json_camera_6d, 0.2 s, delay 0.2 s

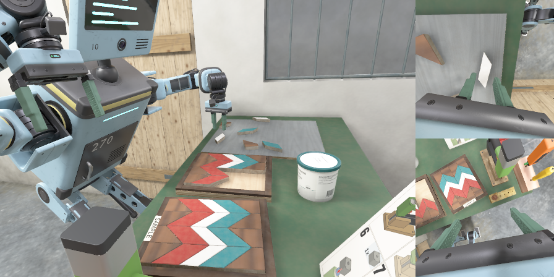R -253 -40 463, 33 93 14, -44 28 -85, 110. L 53 -53 1137, 7 93 37, -86 -13 50, 38. Base. Camera 444, -7 -93 -36
{"right": {"position": [-0.253, -0.040, 0.463], "rotation": [0.837, -0.223, -0.500, -0.436, 0.282, -0.855], "gripper": 0.110}, "left": {"position": [0.053, -0.053, 1.137], "rotation": [-0.514, 0.347, -0.784, -0.855, -0.135, 0.501], "gripper": 0.038}, "base": [0.000, 0.000, 0.000]}

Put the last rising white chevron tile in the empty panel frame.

{"right": {"position": [-0.253, -0.040, 0.463], "rotation": [0.837, -0.222, -0.500, -0.436, 0.282, -0.855], "gripper": 0.110}, "left": {"position": [0.055, -0.039, 1.142], "rotation": [-0.514, 0.347, -0.785, -0.855, -0.135, 0.501], "gripper": 0.038}, "base": [0.000, 0.000, 0.000]}
